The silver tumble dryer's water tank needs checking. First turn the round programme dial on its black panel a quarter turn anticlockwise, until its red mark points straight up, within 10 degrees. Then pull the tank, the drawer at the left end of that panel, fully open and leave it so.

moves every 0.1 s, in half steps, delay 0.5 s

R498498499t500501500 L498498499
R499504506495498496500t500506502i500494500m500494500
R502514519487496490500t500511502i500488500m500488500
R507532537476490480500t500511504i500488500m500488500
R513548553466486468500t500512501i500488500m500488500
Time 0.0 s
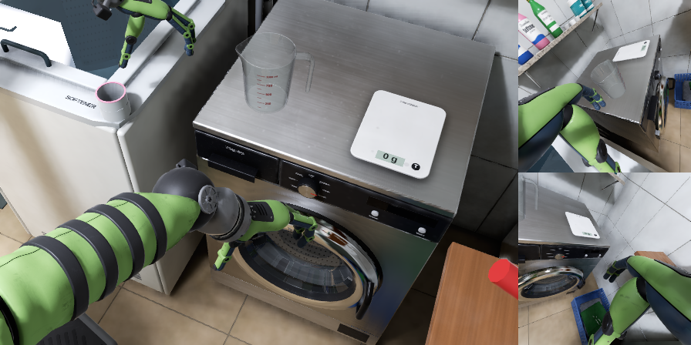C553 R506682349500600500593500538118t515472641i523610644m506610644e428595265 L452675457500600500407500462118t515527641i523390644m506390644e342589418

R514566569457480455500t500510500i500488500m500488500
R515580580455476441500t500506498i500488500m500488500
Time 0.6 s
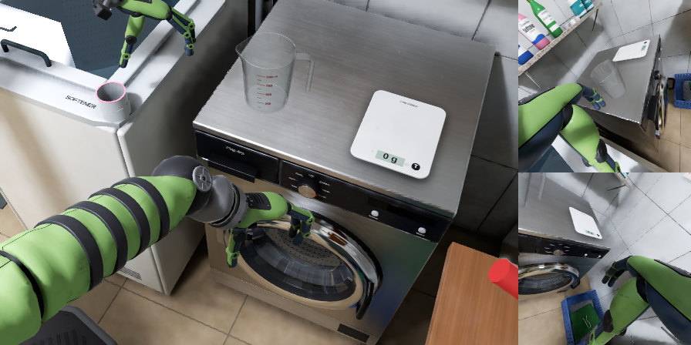C553 R509689355514598484590494544087t515490645i523592644m506593644e433598275 L452675457500600500407500462118t515527641i523390644m506390644e342589418

R517594577493448426500t500495498m500499500
R517594570502440430500t500499498
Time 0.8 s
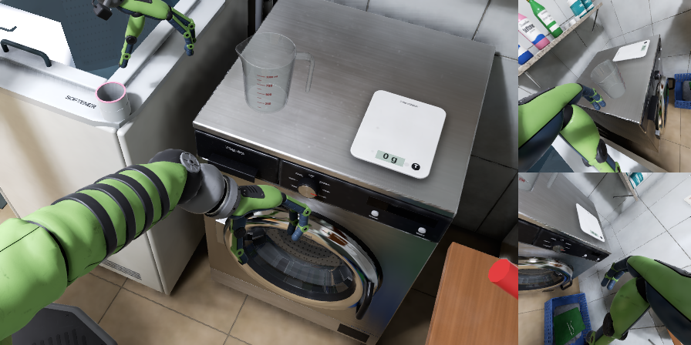C553 R511696361532591474585485551081t515490646i523586644m506587644e437600285 L452675457500600500407500462118t515527641i523390644m506390644e342589418

R517592568510434436500t500503499i500499500
R518588560520428445500t500512503i499490499m500495499
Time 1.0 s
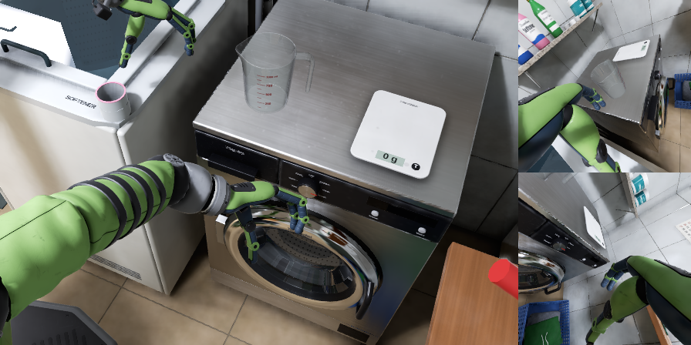C553 R514702367552580469575475561075t515495645i523584644m506585644e440605296 L452675457500600500407500462118t515527641i523390644m506390644e342589418

R519582553525424452500t500500499i500501500m500499500
R522574546529420458500t500498498i500503500m500501500
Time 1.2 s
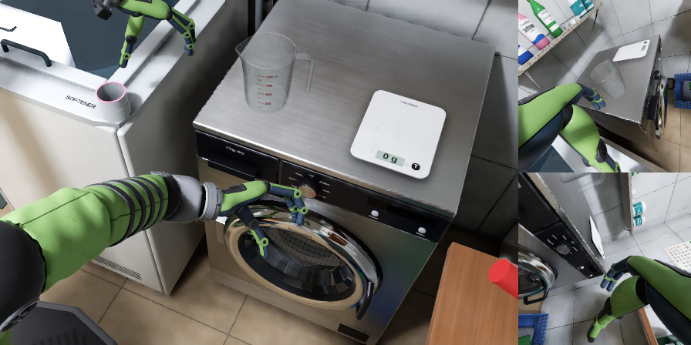C553 R517707372566570472565466568075t515494646i523583644m506585644e442608301 L452675457500600500407500462118t515527641i523390644m506390644e342589418

R522566542531416464500t500496498
R524558534529412467500t500502501i501500500m500501500
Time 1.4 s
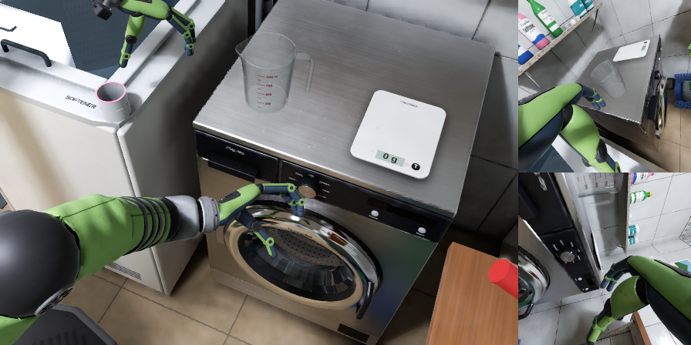C553 R519714378581556484546456577077t515492644i523583644m506584644e446615308 L452675457500600500407500462118t515527641i523390644m506390644e342589418

R526548528524410467500t500513503i500492499m500496499
R527540522518408467500t500502500i500501500m500500501
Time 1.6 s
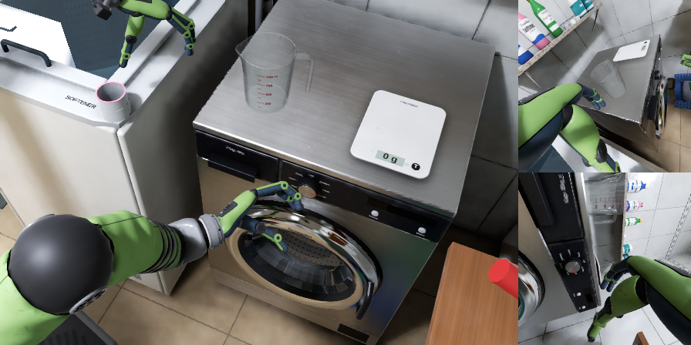C553 R521720384590543502524447581067t515498646i523578643m506581643e452624312 L452675457500600500407500462118t515527641i523390644m506390644e342589418

R526532519510410465500t500500499i500503500m500501500
R523522513502418463500t500496499
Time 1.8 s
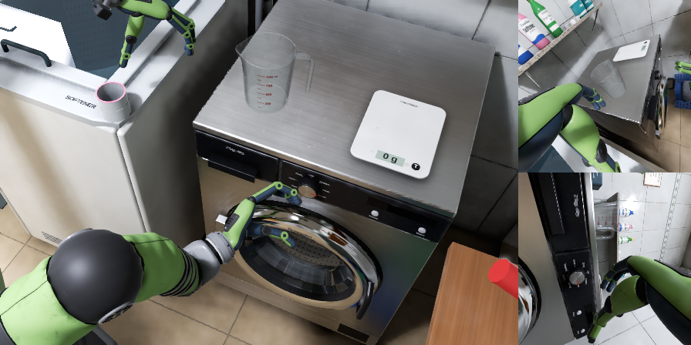C553 R523725390592532524500440580073t515495644i523583644m506583644e459633314 L452675457500600500407500462118t515527641i523390644m506390644e342589418

R519514511495430464500
R514508507495448469500
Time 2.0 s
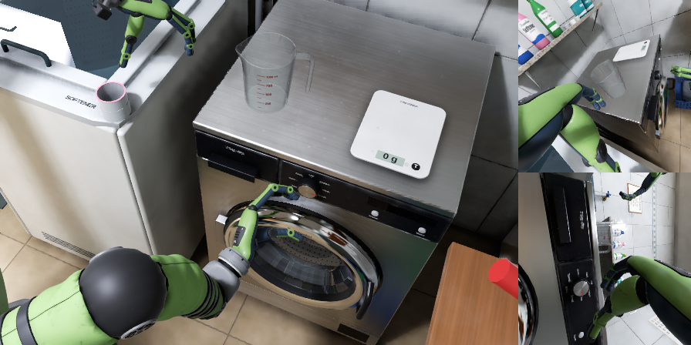C553 R525729395583519552471434569068t515498645i523581644m506583643e467648313 L452675457500600500407500462118t515527641i523390644m506390644e342589418

R508504506495462478500
R505502503496478485500
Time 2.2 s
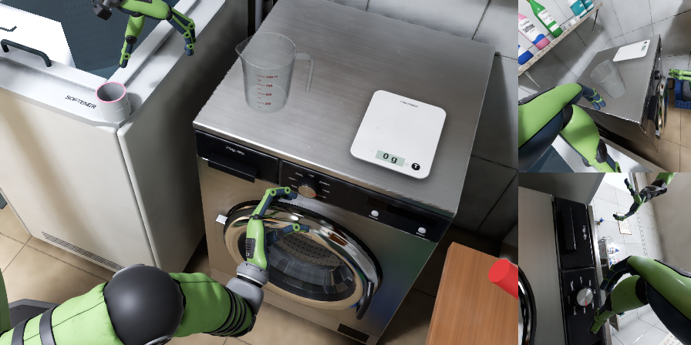C553 R527731399569509572450435557068t515500645i523582644m506583644e470658312 L452675457500600500407500462118t515527641i523390644m506390644e342589418

hold
hold
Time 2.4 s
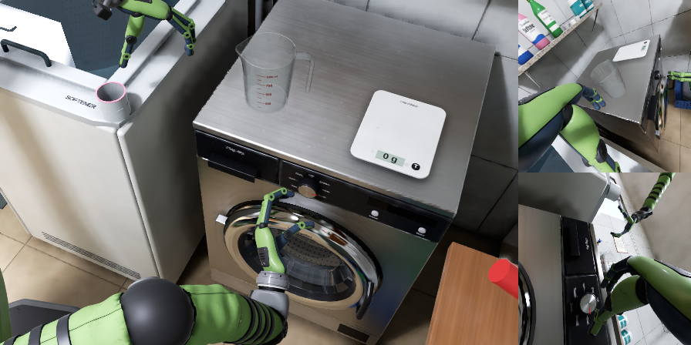C553 R528732400554503584433441545070t515499645i523584644m506583643e472666313 L452675457500600500407500462118t515527641i523390644m506390644e342589418

hold
hold
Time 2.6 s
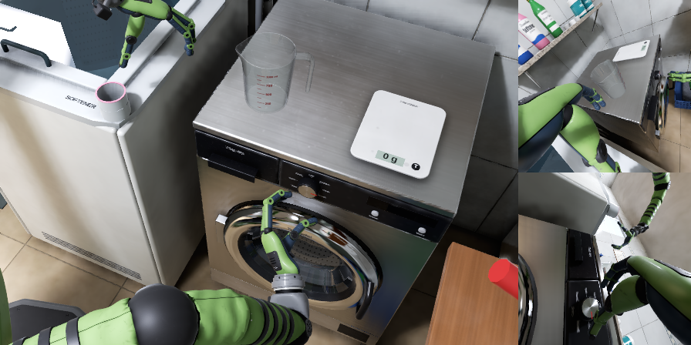C553 R528733401543501590424447537070t515498645i523584644m506584643e472671313 L452675457500600500407500462118t515527641i523390644m506390644e342589418

hold
hold
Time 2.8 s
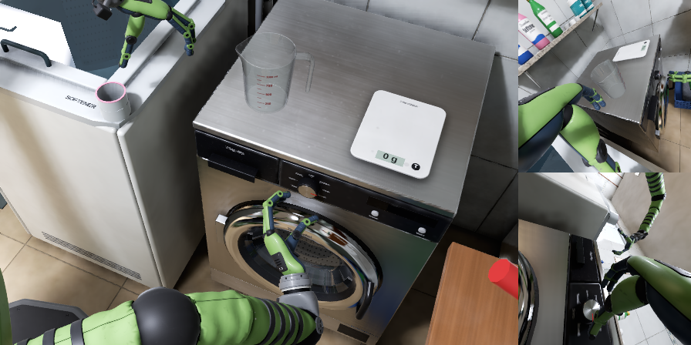C553 R528733402539500592421449534070t515498645i523584644m506584643e472673314 L452675457500600500407500462118t515527641i523390644m506390644e342589418

hold
R499496497
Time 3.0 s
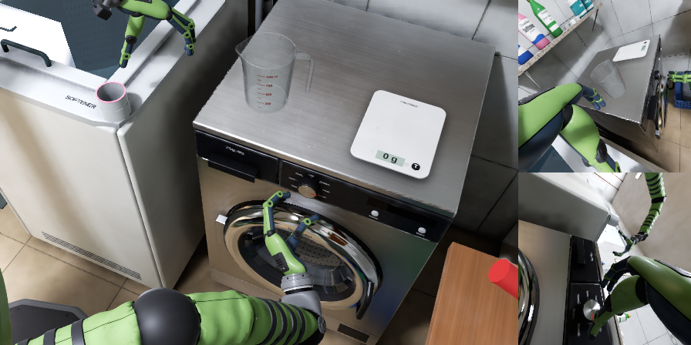C553 R528733402539500592420450534070t515498645i523584644m506584643e472673314 L452675457500600500407500462118t515527641i523390644m506390644e342589418

R499494497
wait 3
R503498517502498501500t500502500i500498500m500498500
R510500536t500504501i500497500m500499500
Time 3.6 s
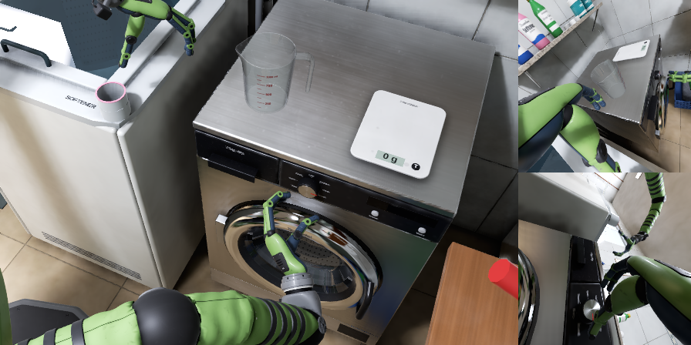C553 R528733402539500592420450534070t515498645i523584644m506584643e472673314 L452675457500600500407500462118t515527641i523390644m506390644e342589418

R516500554t500502500i500498500m500498500
R519498558t500503501i500498500
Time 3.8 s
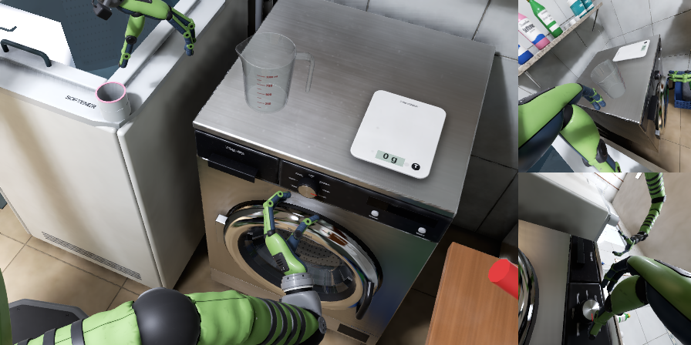C553 R528732402539500592420450534070t515498645i523584644m506584643e472673314 L452675457500600500407500462118t515527641i523390644m506390644e342589418

R517498552t500513502i499492499m500495499
R513496542t500504500i500495500m500496500
R508498526t500503500i500492501m500491501
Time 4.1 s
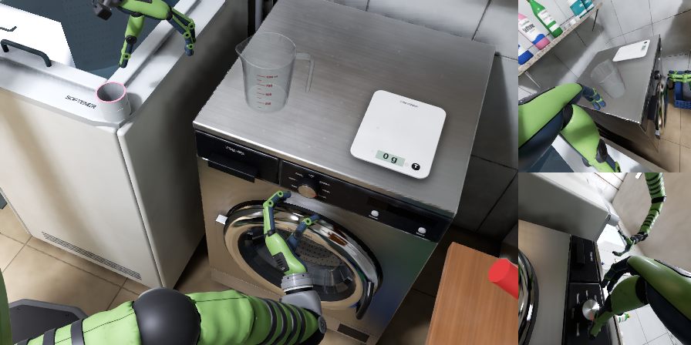C553 R529732403538500592420450533068t515499645i523583644m506583643e472675314 L452675457500600500407500462118t515527641i523390644m506390644e342589418

Rt500498499i500496501m500495501
Ri500495500m500495500
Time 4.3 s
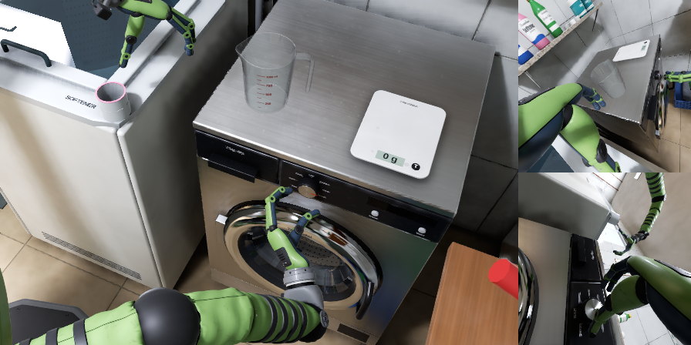C553 R530733407538500593420450533065t515501645i523581644m506582643e472679316 L452675457500600500407500462118t515527641i523390644m506390644e342589418

Rt500503500i500498499m500499499
Rt500507501i500497499m500499499
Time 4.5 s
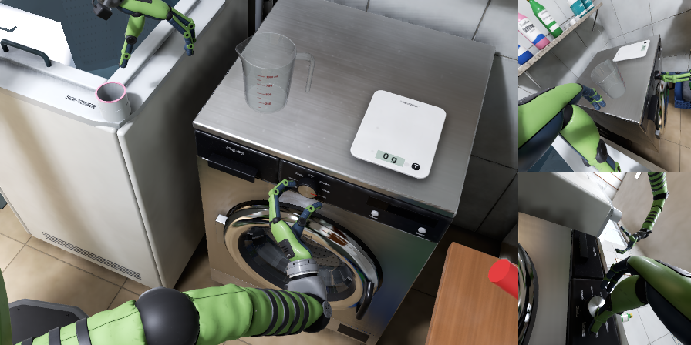C553 R531733411538500593420450533060t515504646i523579643m506581643e471680317 L452675457500600500407500462118t515527641i523390644m506390644e342589418

R499496502499500497500
R499496502493500481500
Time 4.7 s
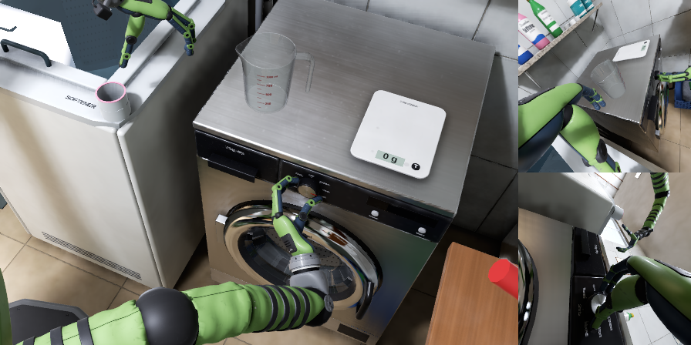C553 R533733413538500592420450533053t515506646i523574644m506575644e471683318 L452675457500600500407500462118t515527641i523390644m506390644e342589418

R498496504485500462500
R498496504473500436500
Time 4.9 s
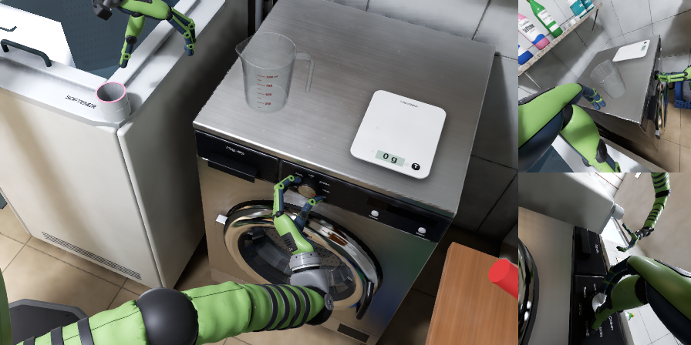C553 R533733414538500592420450533051t515506646i523571644m506573644e471683318 L452675457500600500407500462118t515527641i523390644m506390644e342589418

R496496503465500415500
R496494503458498398500
R496494503454498387500t501505501e456404555
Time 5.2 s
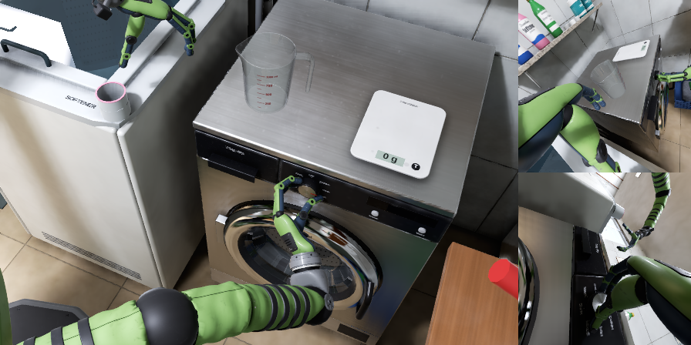C553 R533733414538500592420450533049t515507646i523571643m506572643e471683318 L452675457500600500407500462118t515527641i523390644m506390644e342589418

R498494504452498382500
R496494503450498381500
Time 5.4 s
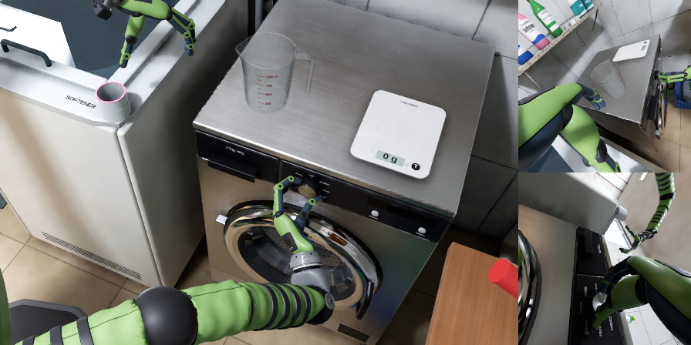C553 R533733414539500592417457535049t515508646i523571643m506572643e470682319 L452675457500600500407500462118t515527641i523390644m506390644e342589418

R497494501452498386500
R497494501454500396500
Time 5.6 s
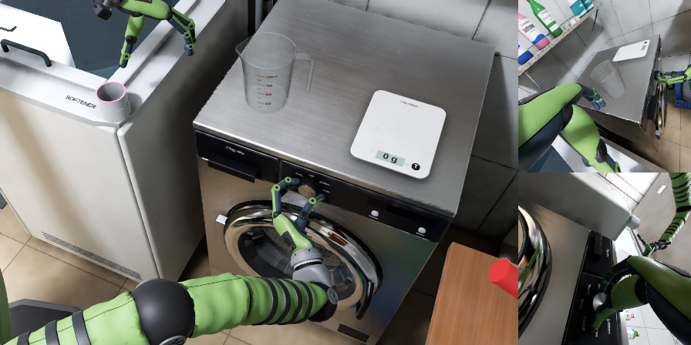C553 R533733414539500592410477538049t515508646i523571643m506572643e469677321 L452675457500600500407500462118t515527641i523390644m506390644e342589418

R496494503463500414500
R496494503471500435500t500504501
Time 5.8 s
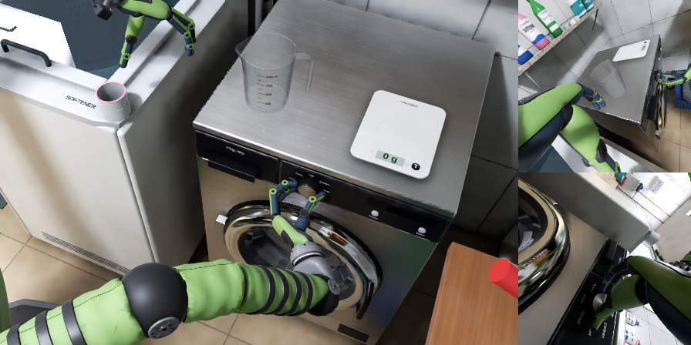C553 R533733414539500592409516538049t515507646i523570643m506572643e465665326 L452675457500600500407500462118t515527641i523390644m506390644e342589418

R497496501481498460500t500501500i500499500
Rt500499500i500501500m500501500
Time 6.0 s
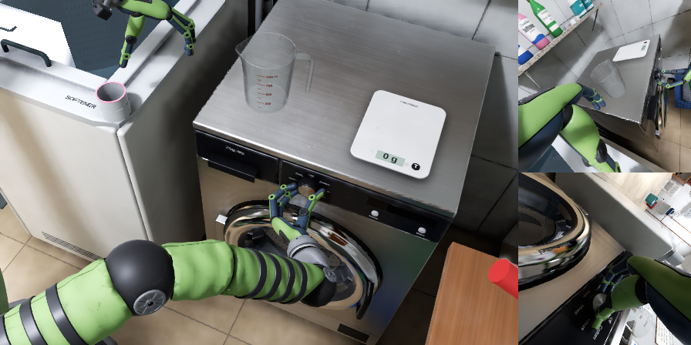C553 R533733414539499592420549534049t515507646i523570643m506572643e459658331 L452675457500600500407500462118t515527641i523390644m506390644e342589418

Rt500498500m500502500
Rt500498500i500502500m500503500
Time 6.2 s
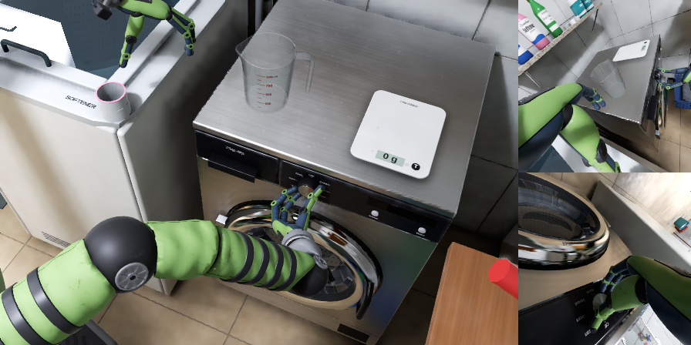C553 R533733414539499592436572527049t516507646i523570643m506572643e454652335 L452675457500600500407500462118t515527641i523390644m506390644e342589418

R498498499t500498500i500503500m500503500
Rt500496499i500504500m500504500
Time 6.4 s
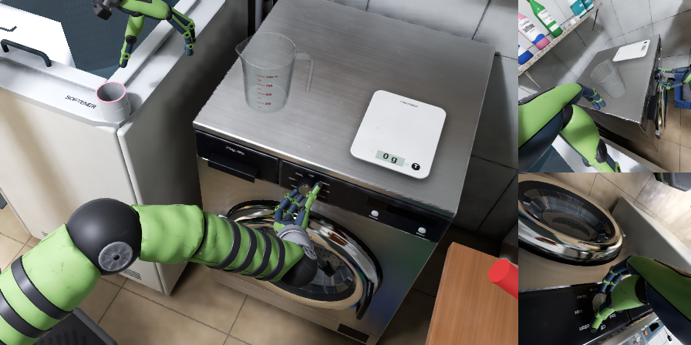C553 R533733414538499592450584521049t516507646i523570643m506572643e451649338 L452675457500600500407500462118t515527641i523390644m506390644e342589418

Rt500496499
hold
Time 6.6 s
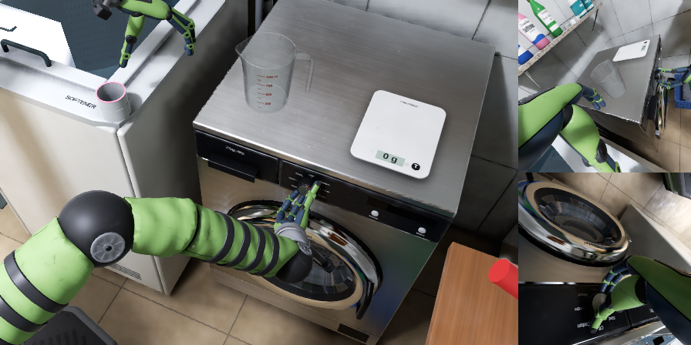C553 R533733414538500593454587519051t516506646i523571643m506573643e450649338 L452675457500600500407500462118t515527641i523390644m506390644e342589418

Rt499500500i500503500m500501500
Ri500503500
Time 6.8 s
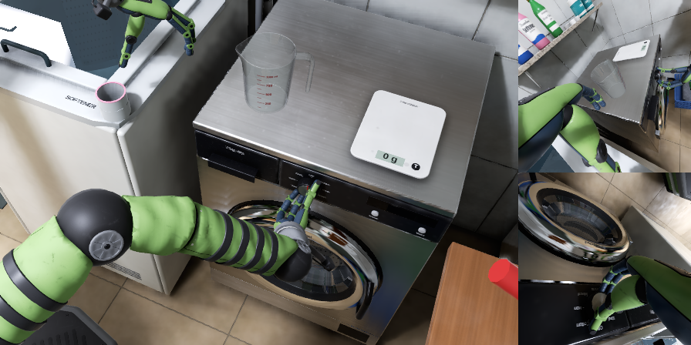C553 R533733414538500593455587518054t516504646i523572643m506574643e450649338 L452675457500600500407500462118t515527641i523390644m506390644e342589418

Rt499501500i500503500m500501500
R500498496t500501500
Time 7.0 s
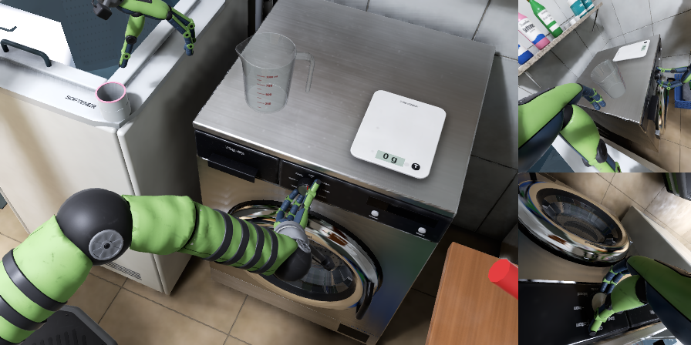C553 R533733414538500593455587518057t516503646i523574643m506576643e450649338 L452675457500600500407500462118t515527641i523390644m506390644e342589418

hold
hold
R493498483
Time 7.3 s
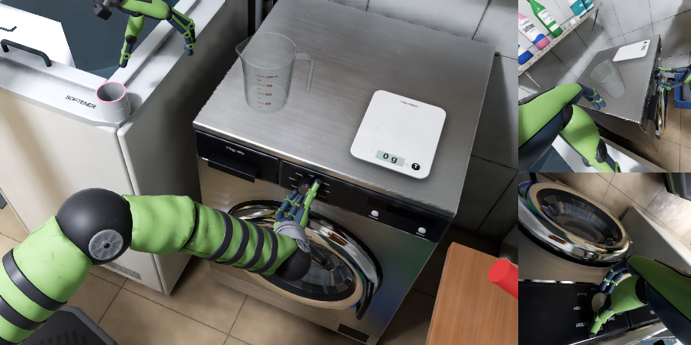C553 R533733414538500593455587518061t516501645i523576643m506578643e450649338 L452675457500600500407500462118t515527641i523390644m506390644e342589418

R484498468501500498500
R462498449498500495500e483464499
R439500442497500488500t500503500i500498500m500498500e467448504
R403506458492500479500t500505501i500495501m500496501e441438521
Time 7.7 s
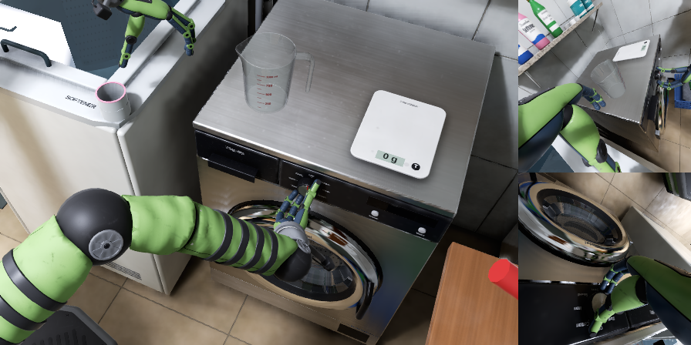C553 R533733414538500593455587518062t515502645i523579643m506579643e450649338 L452675457500600500407500462118t515527641i523390644m506390644e342589418

R373512484488500470500t500505501e416436537
R352516514484500464500t500505500i500495500m500496500e394446556
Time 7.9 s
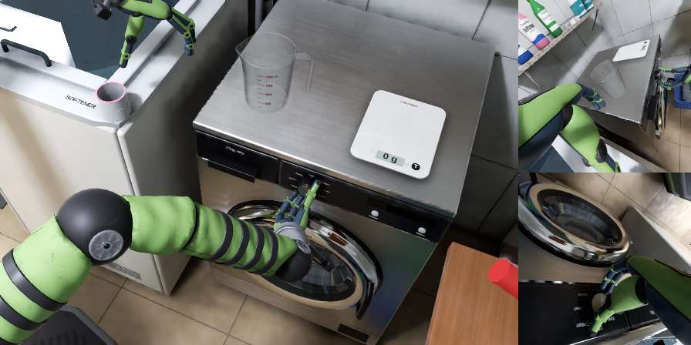C553 R533733413538500593455587518062t515502645i523579643m506579643e450648338 L452675457500600500407500462118t515527641i523390644m506390644e342589418

R346518535483500461500t500502500i499498499m500499499e376460569
R347518551482500458500t500510501i499493498m500496499
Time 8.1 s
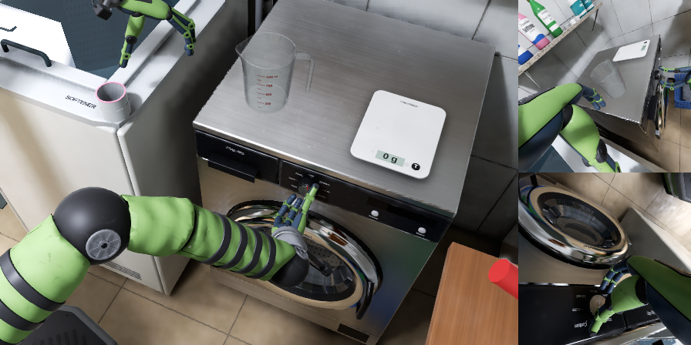C553 R531733410538500593455588518062t515502645i523579643m506579643e449646338 L452675457500600500407500462118t515527641i523390644m506390644e342589418

R356518560482500458500t500502500i500498500m500499500
R384514562483500461500t500509501i500495499m500497500
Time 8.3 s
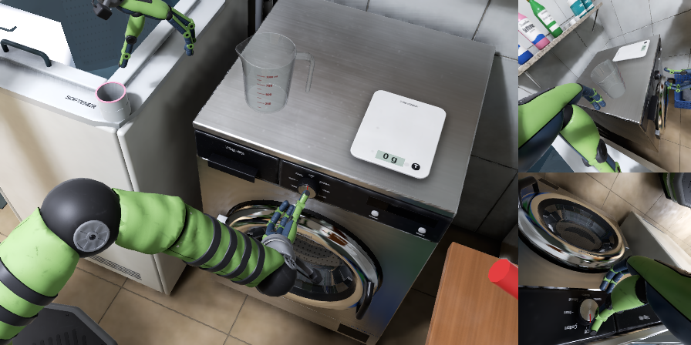C553 R522733405538499592461591517055t515506646i523576644m506576644e442639340 L452675457500600500407500462118t515527641i523390644m506390644e342589418

R418508561485500466500t500497500i500502501m500499501
R460504561491502476500
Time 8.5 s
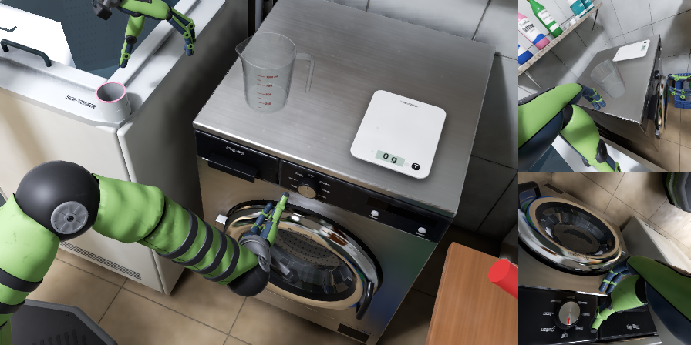C553 R514734406538499592468594514051t515508646i523574644m506575644e438636342 L451675457500600500407500462118t515527641i523390644m506390644e342589418

R492500563495502487500t500496499i500501501m500499500
R513498561
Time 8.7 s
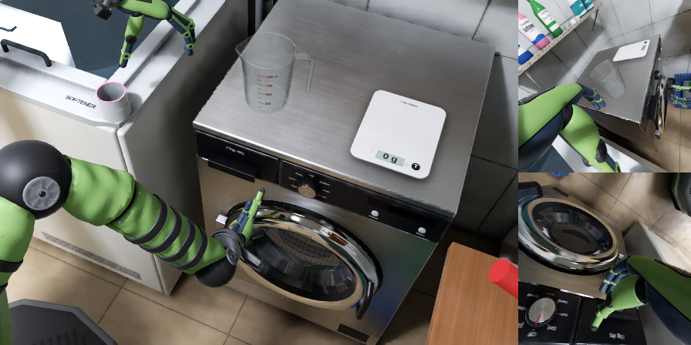C553 R502736410538500593478597509047t515511646i523571643m506574643e428634348 L451675457500600500407500462118t515527641i523390644m506390644e342589418

R520496556t500502500i500497500m500497500
R517496544t500503501m500499500
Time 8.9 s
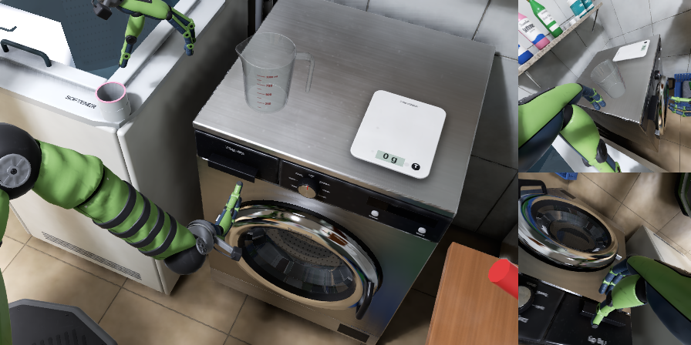C553 R491737415538500593489599505042t515514647i523569643m506572643e417634354 L451675457500600500407500462118t515527641i523390644m506390644e342589418

R510496529t500509501i500494498m500497499
R506494516t500504500i500496500m500496500
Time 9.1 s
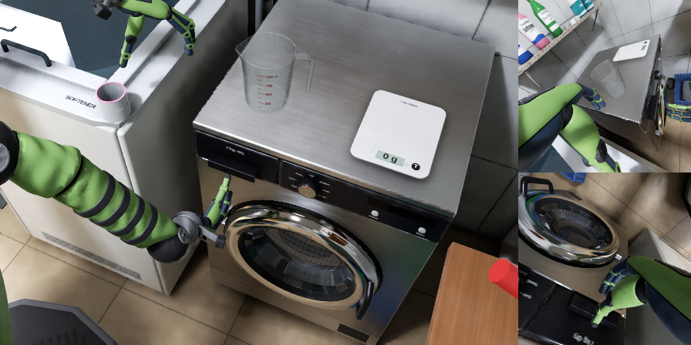C553 R487738421538500593498600501044t515512647i523571644m506571644e408636359 L452675457500600500407500462118t515527641i523390644m506390644e342589418

R502490505t500505499i500493500m500493500
R500488500t500497499i500490501m500489501
